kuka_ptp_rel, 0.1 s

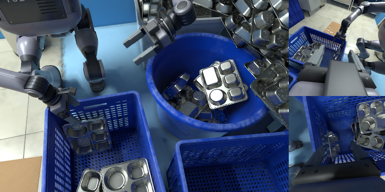R joints 74 6 -97 72 -96 54 -25, 467 76 452, 6 41 -91, 100 -1 6, 84. L joints -50 105 47 88 161 -70 -82, 451 326 730, 17 -87 -47, -98 -19 1, 80. Torso joints 15. Camera 956 228 1210, -55 16 -82, 24 97 3

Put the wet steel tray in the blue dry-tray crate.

R: PTP_REL {A1 0.07, A2 -0.01, A3 0.05, A4 0.05, A5 0.03, A6 0.08, A7 0.04}
